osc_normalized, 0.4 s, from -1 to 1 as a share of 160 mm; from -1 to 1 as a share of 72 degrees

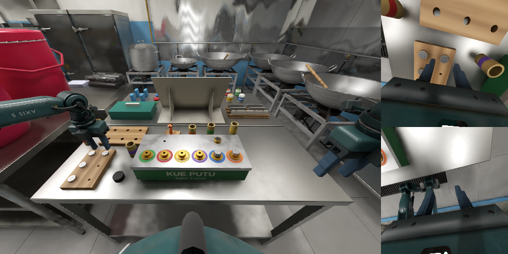R 296 -341 195, -1 0 -100, 0 -100 0, 50. L 482 384 72, 0 0 -100, 0 -100 0, 45. Base. Head 1 38. Camera 116 1 467, 79 1 -62, 1 -100 0

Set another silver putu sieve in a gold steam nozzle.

[0.000, 0.000, 0.000, 0.000, 0.000, 0.000, 0.09, -0.001, 0.003, -0.015, 0.000, 0.000, 0.000, 0.18, 0.000, 0.000, 0.000, 0.000, 0.000]
